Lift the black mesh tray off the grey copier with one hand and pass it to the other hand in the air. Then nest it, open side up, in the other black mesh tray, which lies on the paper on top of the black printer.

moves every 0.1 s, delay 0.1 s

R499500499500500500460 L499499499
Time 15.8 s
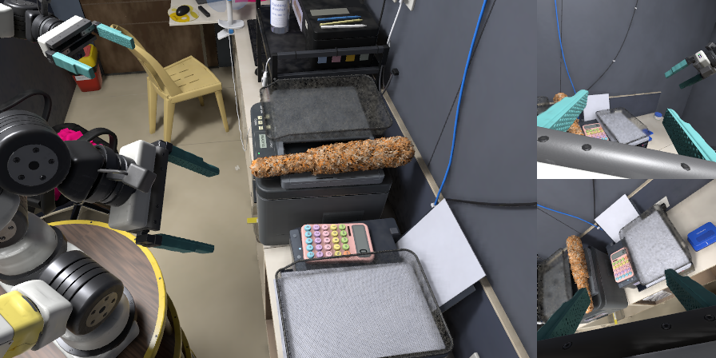C548 R476626346561573529497539408110e378617273 L417617441587507451450505413110e321587399

R502501503500499500460
R507503510500499499460
R515506519500498499500 L500500499
R521509527500497499500
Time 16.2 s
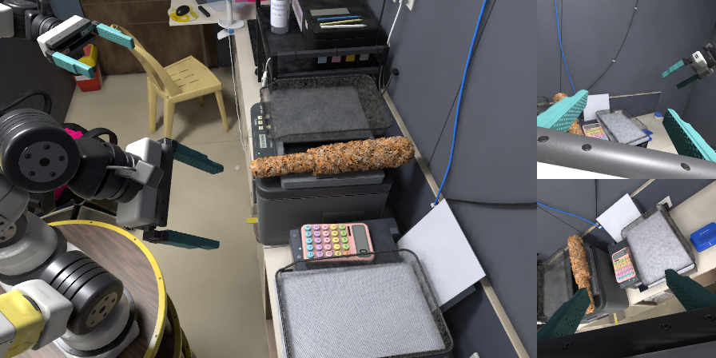C548 R479627349561573530499539408109e379616274 L417617441587507451450505413110e321587399

R526511533500496498460
R527512537500495497460
R528512538501495497468
R529512538501495497500
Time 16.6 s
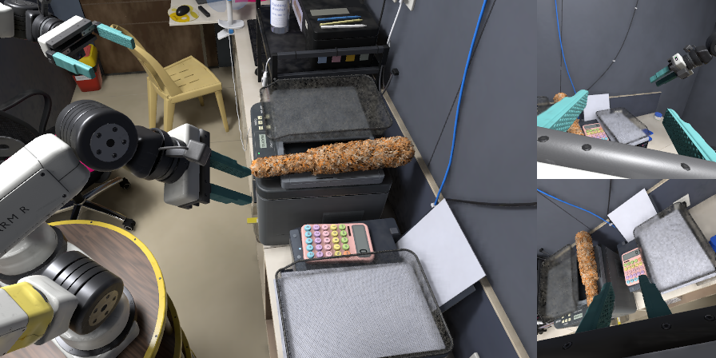C548 R491632365561572534506538408028e389607279 L417617441587507451450505413110e321587399

R529512538500495498500
R529512538500495498500
R529511538501496497500
R529511538501496497500
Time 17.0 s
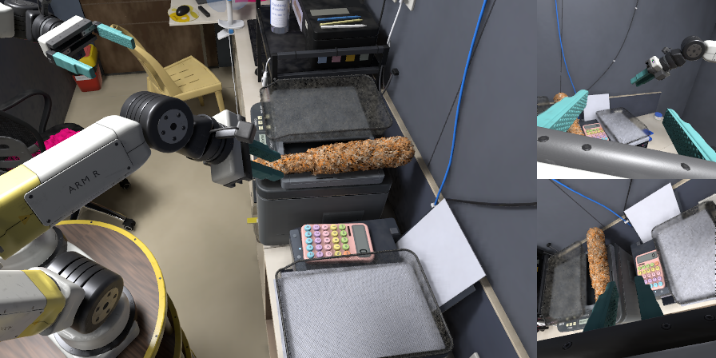C548 R504638382560570538513538408026e402598290 L417617441587507451450505413110e321587399

R529512539500495497500
R528512539500495497500
R527512539501496497500
R527512539501498497500
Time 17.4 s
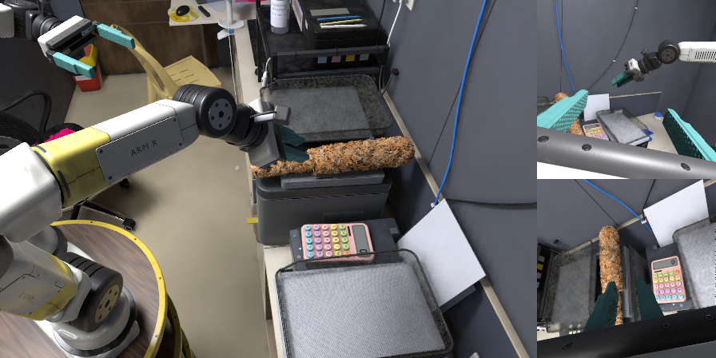C548 R517644399560568542521537410026e414590305 L417617441587507451450505413110e321587399

R526513540501499497500
R524514541500500497500
R522514541500502496500
R521515541501503496500
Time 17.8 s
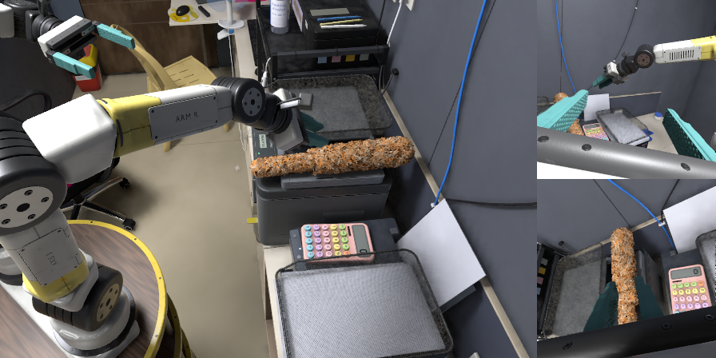C548 R527649415561567542523536410026e423586326 L417617441587507451450505413110e321587398

R520516541501504496500
R519516541500506496500
R518516543500507496500
R517516543500507496500
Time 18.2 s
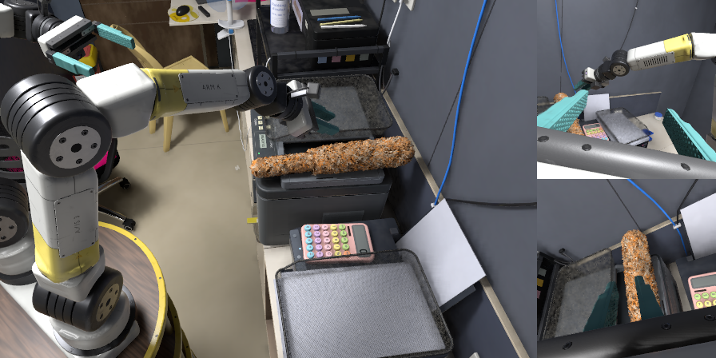C548 R537658436568563537518535408026e430587349 L417617441587507451450505413110e321588398

R517518540501507496500
R518522537501506496500
R518525532500504497500
R517527524500503498500
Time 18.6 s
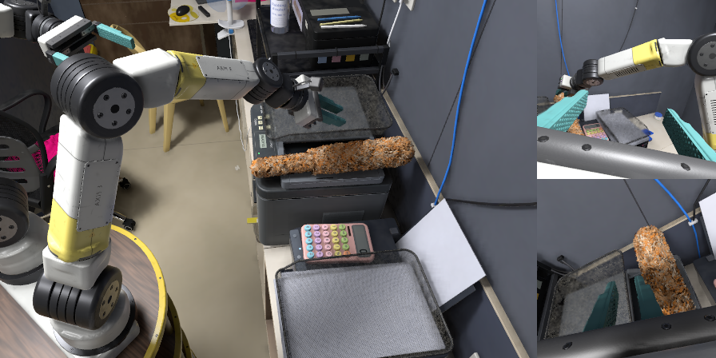C548 R545668454574560531511534407026e434593374 L417617441587507451450505413110e321588398

R514524515
R509517508
R505509503
R502503501
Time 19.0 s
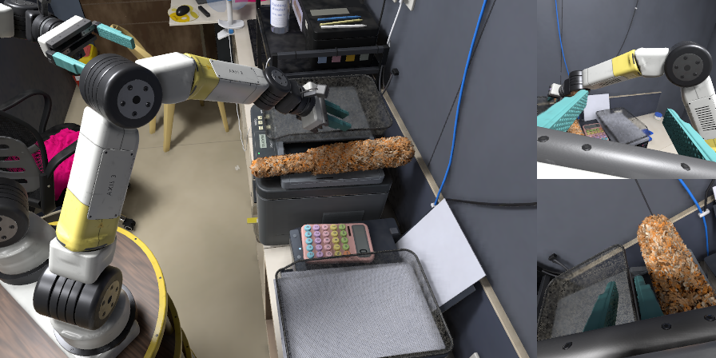C548 R550677461576559529510534406026e437601388 L417617441587507451450505413110e321588398

hold
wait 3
R499498498
R499498497
hold
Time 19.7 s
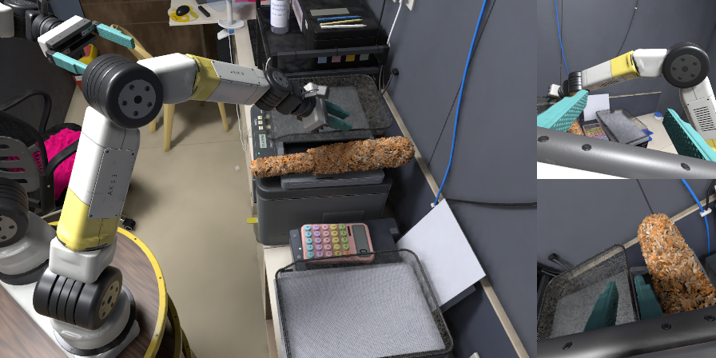C548 R551677461576559529510534407026e438601389 L417617441587507451450505413110e321588398

hold
R499501499
R499508501
R499515504
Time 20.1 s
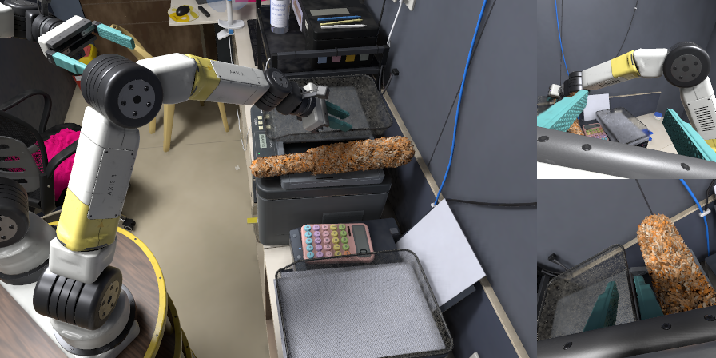C548 R551678461576559529510534407026e438601388 L417617441587507451450505413110e321588398

R498521507
R497524508
R498522507
R498516505
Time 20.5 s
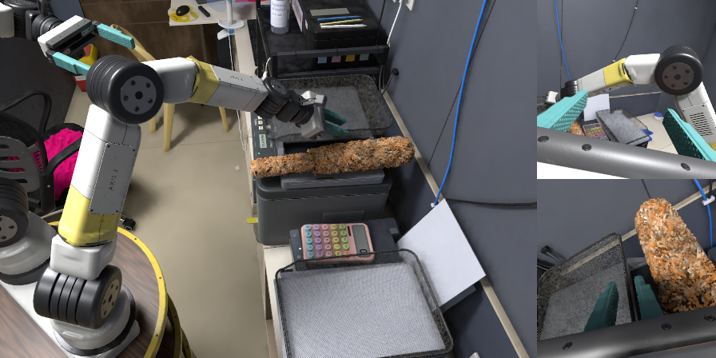C548 R550686464576559529510534407026e436606396 L417617441587507451450505413110e321588398

R499508501
R499502499
hold
R500500499500501500474
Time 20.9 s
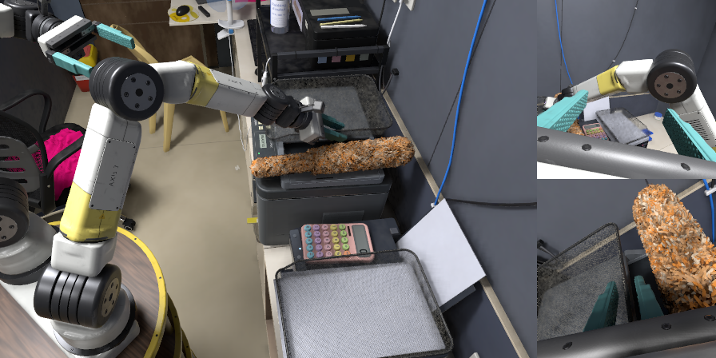C548 R550691465576559529510534407026e435609401 L417617441587507451450505413110e321588398

hold
R499499499500500500500
hold
hold
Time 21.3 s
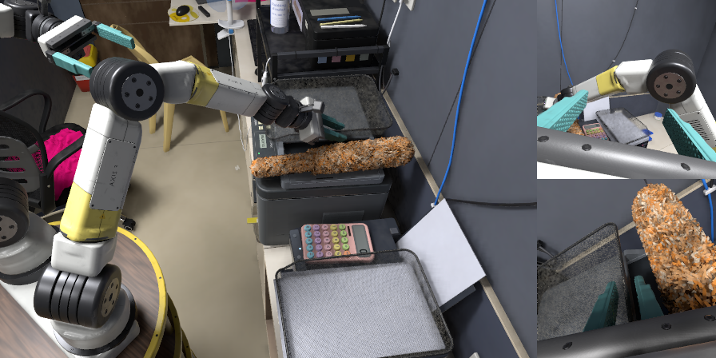C548 R550691465576559529509534406021e435609401 L417617441587507451450505413110e321588398

hold
R500499499
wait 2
R499495499504500500500
R499491500507500501500
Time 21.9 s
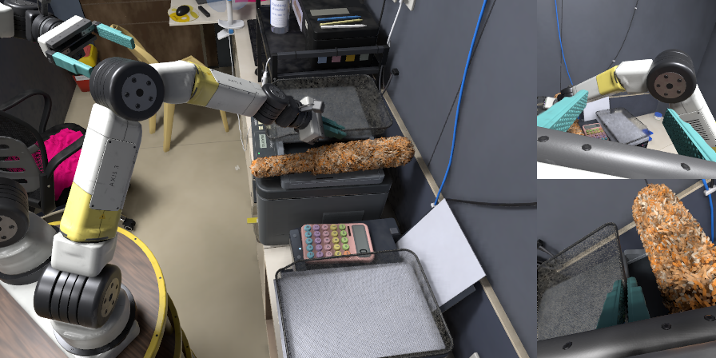C548 R550691465576559529509534406007e435609401 L417617441587507451450505413110e321588398

R499487501509500501500
R500485500510500501500
R499479500510500501500
R498473498509500501500 L501500498500500500460
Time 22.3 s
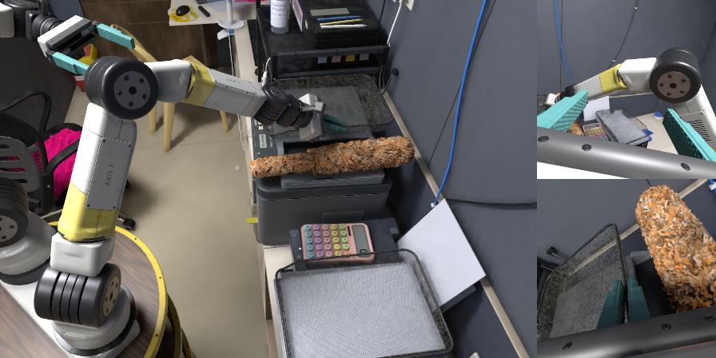C548 R550687466575556535509545411008e432607400 L417617441587507451450505413110e321588398

R496462494 L508500495500499502460
R495455488503500500500 L518501492499498504460
R497459474 L530503488498497507500
R499471460 L540505485498496509460
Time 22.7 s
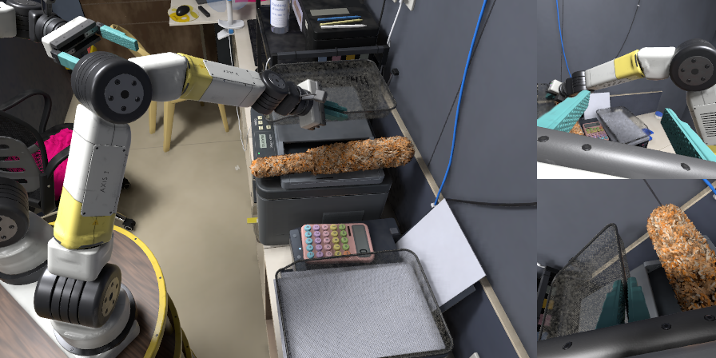C548 R549674464575554539508550414008e434599387 L419618440587509451451504413105e320588398

R502485451 L546505483498496510460
R503495448 L548505482497496511473
R503500447 L549505483497495511500
R503500446 L549505482497495511500
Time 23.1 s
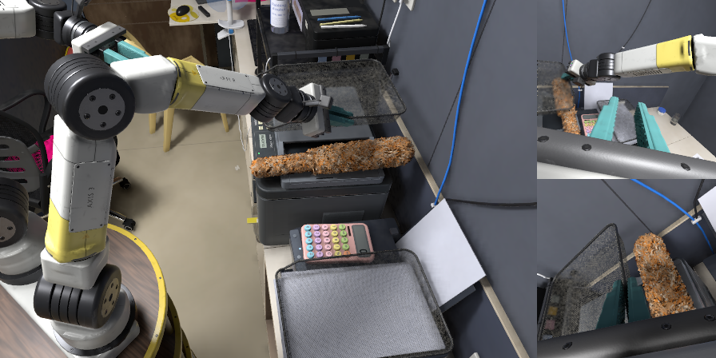C548 R549664444574553540509551415008e432591370 L440620433587521455456492411026e324587399

R503500446 L549506482497495511500
R503500446 L549506482497494510500
R503499447501500500500 L548508483497494509500
R503499446e504495460 L548509482497495509500
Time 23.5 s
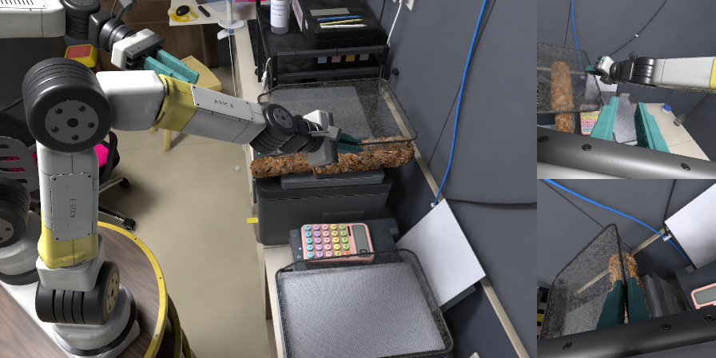C548 R550665420574553540509551415008e428588360 L462623425585533460465481409026e334585401

R503499446 L548511483496494508500
R502499446 L548513483496494507500
R501500447 L547514484496494507500
R502500447 L547516485496493507500
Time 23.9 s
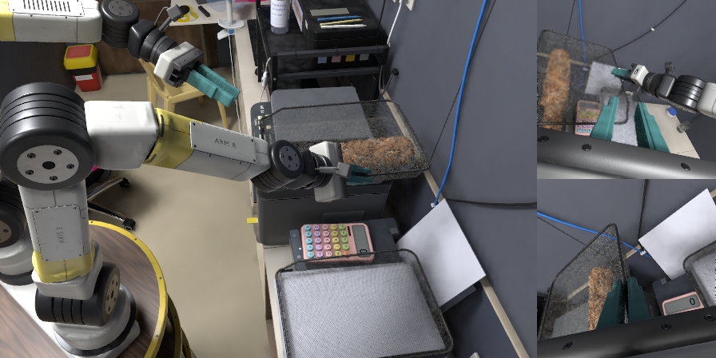C548 R552665396574553541510551415008e429586340 L484628418583542464475472408026e349585404

R503501448 L547517485495493505500
R504503448501500500500 L546518486495494504500
R505505448 L545520487495493504500e544509496
R506507448 L545521487495493504500
